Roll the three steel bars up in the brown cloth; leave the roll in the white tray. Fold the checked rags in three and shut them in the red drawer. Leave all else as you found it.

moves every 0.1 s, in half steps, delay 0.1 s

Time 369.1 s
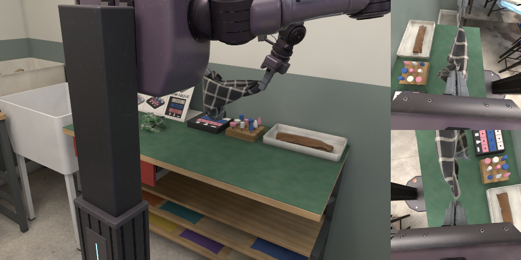C523 R561571525471593522558499581002e593494436 L515568556556574463445500417002e404497560

R504490496 L499500498
hold
hold
hold
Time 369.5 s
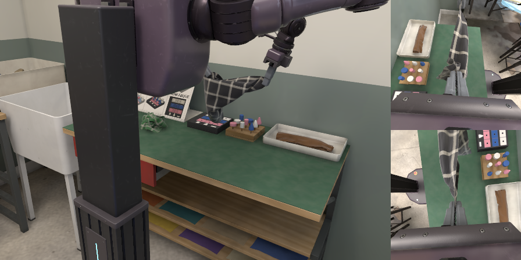C523 R563568525474595517555500583002e592491439 L515569556556574463445500417002e404498560

hold
hold
R499500498
R499500498
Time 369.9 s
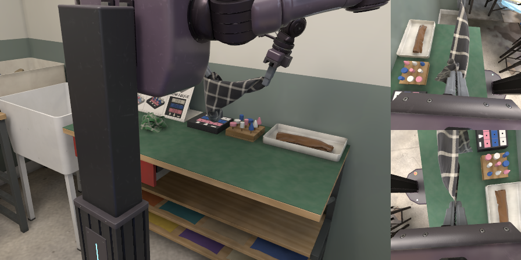C523 R563569525474595517555500583002e592491439 L515569556556574463445500417002e404498560

hold
hold
hold
hold
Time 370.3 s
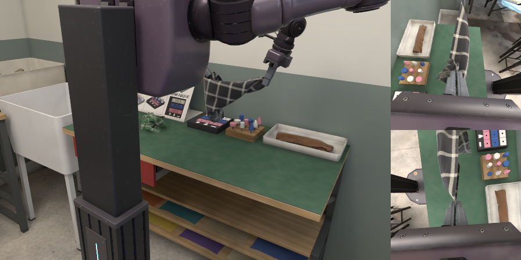C523 R563569525474595517555500583002e592491439 L515569556556574463445500417002e404498560

hold
hold
R493494499499500498500 L500502496499500498500
R489488501 L501506493497500495500
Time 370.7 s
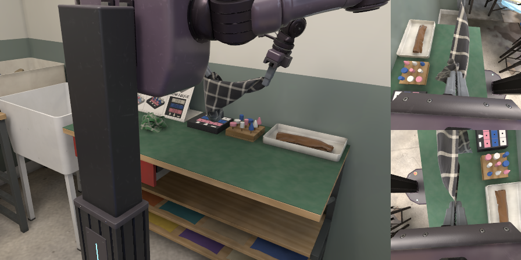C523 R562568525474595517555500583002e592491440 L515569556556574463445500417002e404498560

R481480503498500496500 L504512489495500489500
R473472504496502496500 L505518487492500488500
R466464508495502494500 L506522486490500485500
R462458510496502493500e482466531 L508524485488500481500
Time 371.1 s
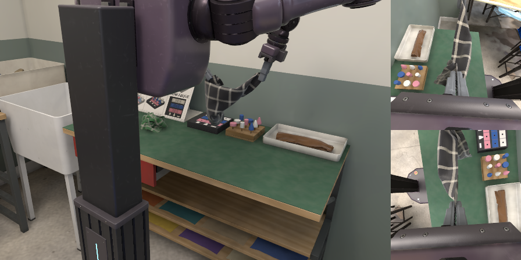C523 R558564526477596515556500583002e591489442 L517572554561568459445500417002e403501560

R461460508496502493500e477456529 L507526483488500481500
R463462507496502496500e472452529 L506530481488498481500
R468468507496502497500e473458527 L507534479488498479500
R472472507e478470524 L510538479488498479500
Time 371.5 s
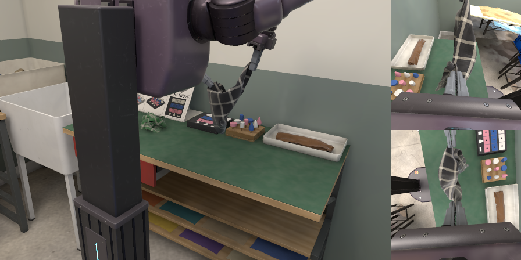C523 R550555528482598513558500582002e586480448 L518579551570554454445500416002e401508560

R475478508499500498500 L513542480488496481500
R478484509 L514544478488496481500
R481488507 L510542479489496483500
R484490503 L507534483490496485500
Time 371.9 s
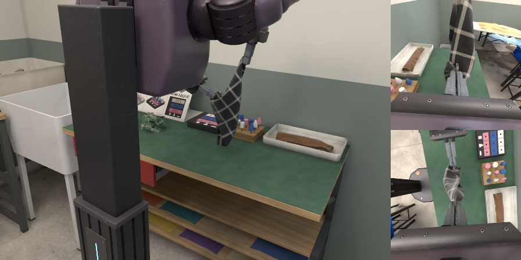C523 R545551531483598512558500582002e583475452 L521589547578539451447500415002e403517559

R487492502 L505524487495496489500
R491494500 L504514489496498493500
L502506495
hold
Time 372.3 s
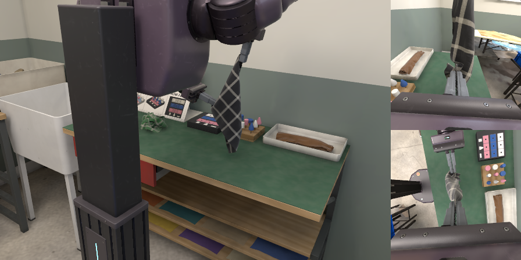C523 R542550532483598512558500582002e581474454 L522594545582531451449500414002e404524559

hold
hold
hold
hold
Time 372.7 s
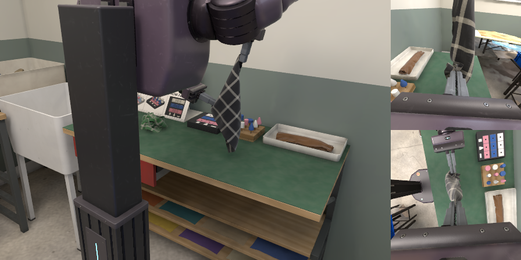C523 R542550532483598512558500582002e581475454 L522594545582531451449500414002e404524559

R500498496 L500498496
R502498495 L502498495
hold
R500498496 L501498497
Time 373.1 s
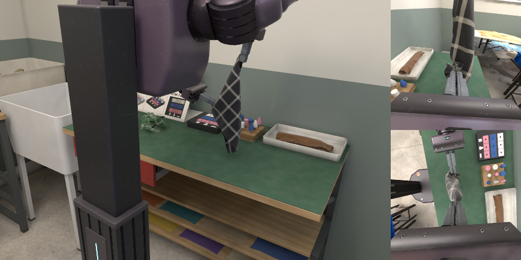C523 R542550532483598512558500582002e581475454 L522594544582531451449500414002e404524559

hold
hold
L499498498500500500528
hold
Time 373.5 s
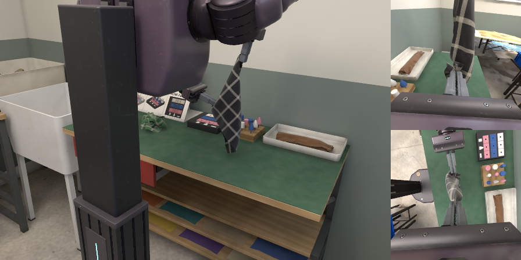C523 R542550532483598512558500582002e581474454 L522593545582531451449500414002e404524559

hold
hold
hold
hold
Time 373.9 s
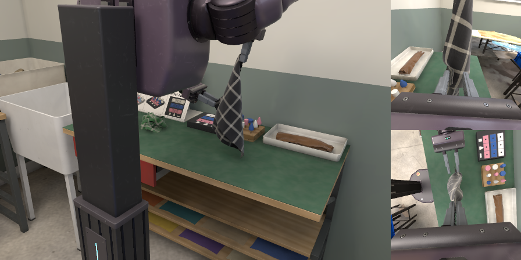C523 R542550532483598512558500582002e581474454 L522593545582531451449500414030e404524559

hold
hold
hold
L496500500
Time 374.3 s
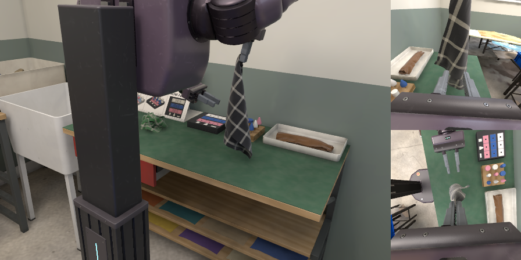C523 R542550532483598512558500582002e581474454 L522593545582531451449500414030e404524559

L487502504
L477504511
L469506518500498500503
L460508522
